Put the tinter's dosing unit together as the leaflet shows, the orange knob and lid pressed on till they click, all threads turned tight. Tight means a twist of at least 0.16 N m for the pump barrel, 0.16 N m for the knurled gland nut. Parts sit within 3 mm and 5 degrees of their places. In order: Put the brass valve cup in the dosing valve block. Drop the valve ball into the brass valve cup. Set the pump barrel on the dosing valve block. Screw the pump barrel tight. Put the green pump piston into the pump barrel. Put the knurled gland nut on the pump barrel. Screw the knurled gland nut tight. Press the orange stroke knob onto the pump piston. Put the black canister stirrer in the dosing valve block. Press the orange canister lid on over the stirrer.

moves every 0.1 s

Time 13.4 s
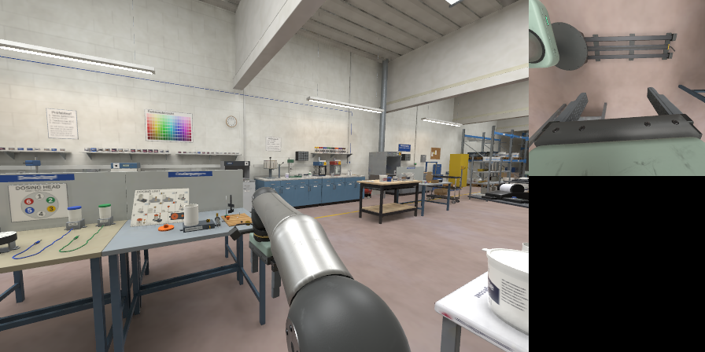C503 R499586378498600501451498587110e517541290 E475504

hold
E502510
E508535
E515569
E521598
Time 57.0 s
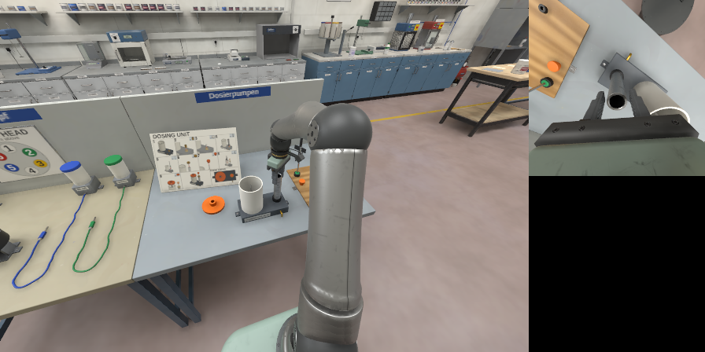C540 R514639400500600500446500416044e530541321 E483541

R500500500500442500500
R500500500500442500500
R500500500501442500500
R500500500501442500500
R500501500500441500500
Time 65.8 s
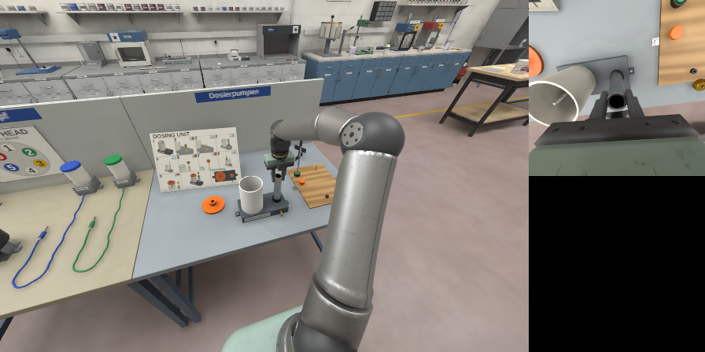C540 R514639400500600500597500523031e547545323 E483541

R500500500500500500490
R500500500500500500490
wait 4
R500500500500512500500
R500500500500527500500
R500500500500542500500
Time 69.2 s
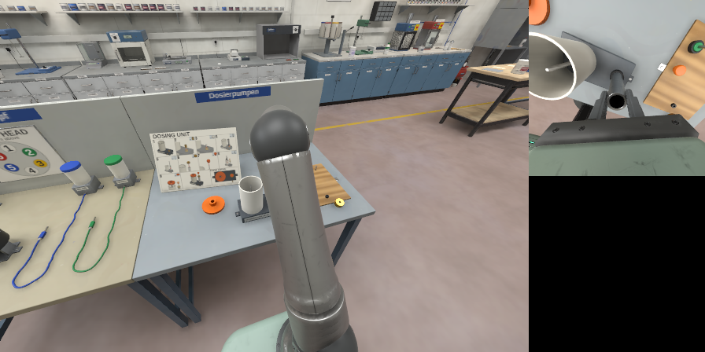C540 R514640400500600500578500563031e506542319 E483541

R500500500500559500500
R500500500500556500500
R500501500500539500500
R500501500499519500490
R500501500499508500490
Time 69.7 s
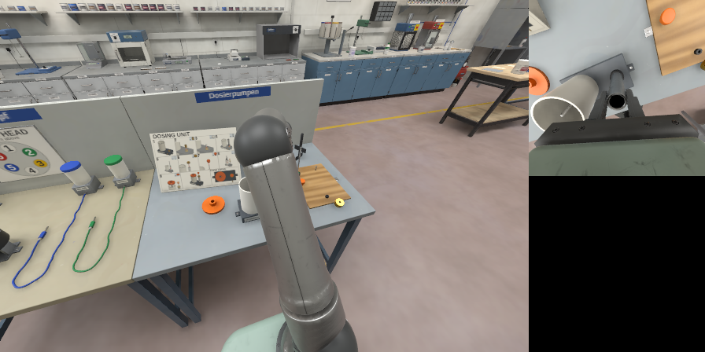C540 R514640400500600500600500499032e499545319 E483541

R500501500500503500490
hold
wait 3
R500501500500501500515
hold
hold
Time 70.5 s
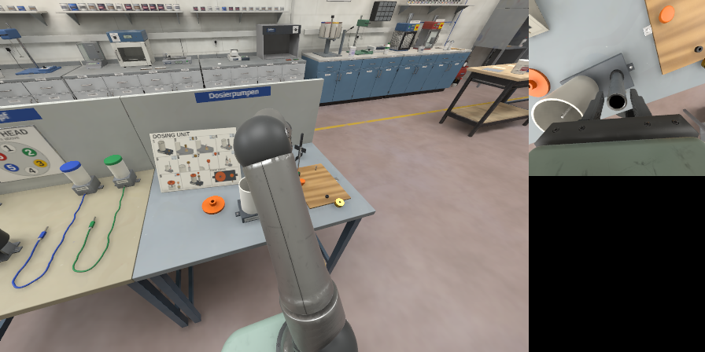C540 R514640400500600500600500497047e499545319 E483541

hold
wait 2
R500491507
R501482515
R506479522503500500500
R511480527506501500500
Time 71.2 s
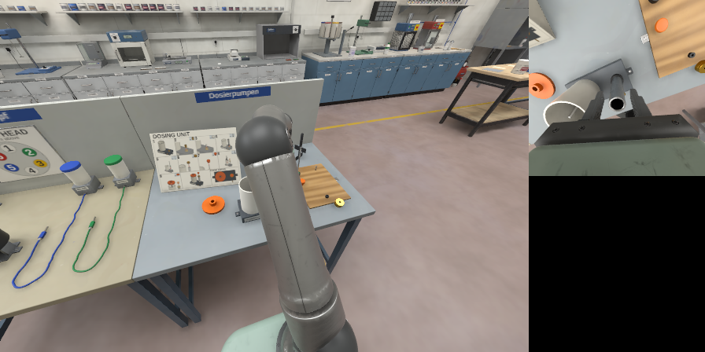C540 R514635405500600501600500497047e500546321 E483541

R521481535511502499500
R529484544517502498485
R535487547520502498500
R537488547520502499500
R537490547520502499500
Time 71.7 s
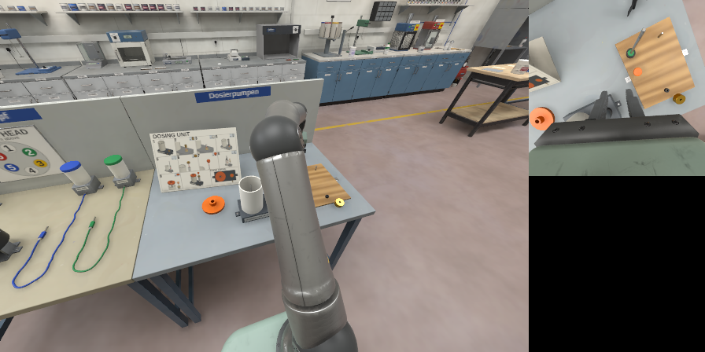C540 R530626429503595530600499493032e506548326 E483541

R536492545520502499500
R530499539517502499500
R523505531513501499500
R514510521508500499500
R507511513504500500500
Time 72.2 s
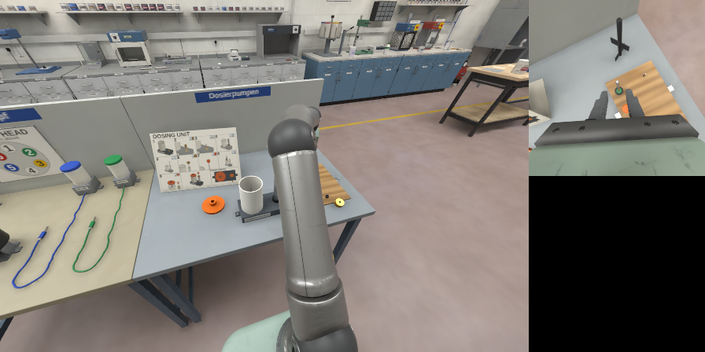C540 R544626448505584554600500491032e513553333 E483541

R502508506
hold
hold
hold
R500508505
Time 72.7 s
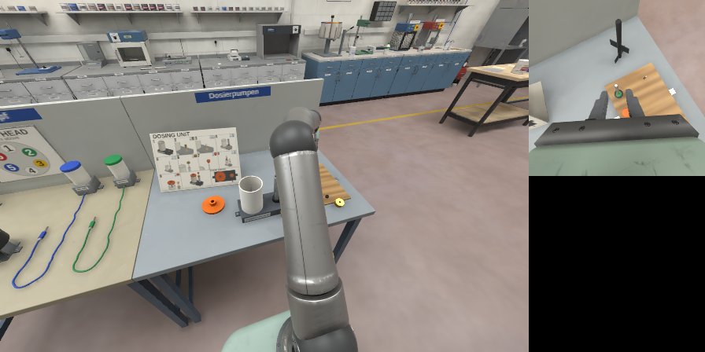C540 R545628449505583555600500490032e514554335 E483541

R501515510
R501519512
R501517511
R501514509
R501511507
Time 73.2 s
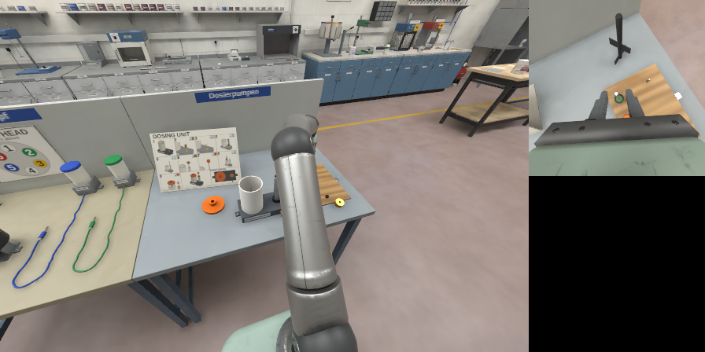C540 R545636454505584555600500490032e515561340 E483541

R500506504
R500502503
hold
hold
R500500499500500500468
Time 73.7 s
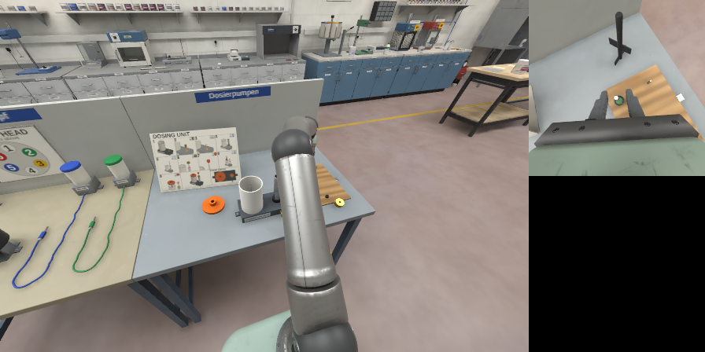C540 R546638456505583555600500490032e516563342 E483541

hold
hold
hold
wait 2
R500490500
R499478499
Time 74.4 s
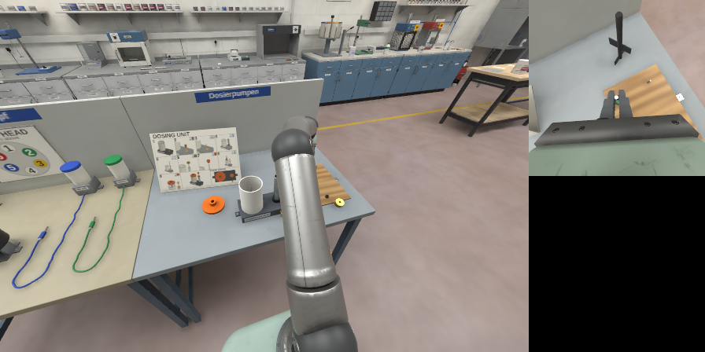C540 R546637456505584555600500490007e515562341 E483541

R496467493500499500500
R491460486500496500500
R484454475500493500500
R480452466499490500500
R476453461499488500500
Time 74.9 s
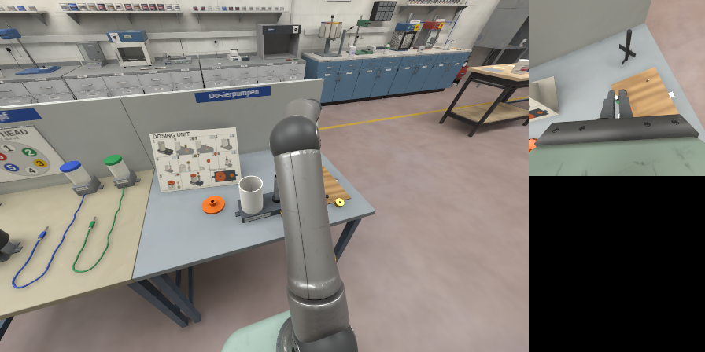C540 R539615446500584555600500500007e514548328 E483541

R475455460499487500500
R473458457499487500500
R472462455500488500500
R471467452500488500500
R470473450500488500500
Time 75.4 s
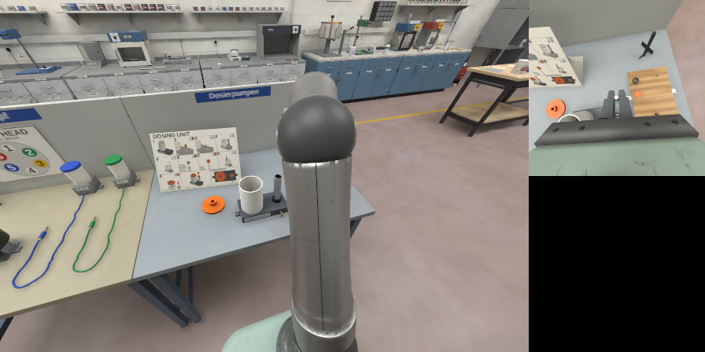C540 R525593422487584553597500523007e516531302 E483541

R472482455500490500500
R476490462500492500500
R482498472500495500500
R488504481
R493508490
